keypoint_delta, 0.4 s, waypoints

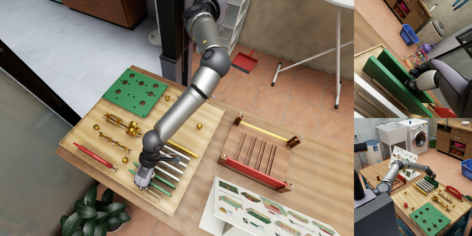R -119 679 108, 1 100 0, -49 0 -87, 3, tips 13 32 105, 20 47 106, 5 48 106, -9 34 52. Base. Camera 748, -2 88 48, 100 3 0

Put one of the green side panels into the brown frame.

R500460501498500494502500502t502518493i498491496m500492496r500500497 B500500500
